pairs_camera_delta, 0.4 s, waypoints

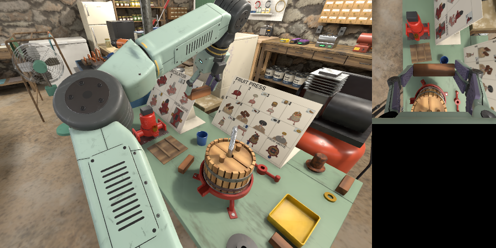R 50 -128 582, -22 55 80, 83 -33 46, 89. Base. Camera 564, 0 -82 -58

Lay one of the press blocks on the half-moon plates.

position x=-1 y=+0 z=+1 rotation rx=+0.0 ry=-0.1 rz=+0.0 grip=-9 | base forward=-16 left=-74 turn_left=+4.0
